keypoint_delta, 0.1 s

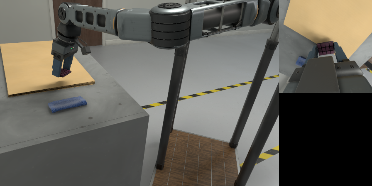R -268 371 802, -25 96 8, 31 0 95, 57. Camera 444, 4 49 87, 100 -9 0

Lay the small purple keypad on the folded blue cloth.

R511500466496500523511500496
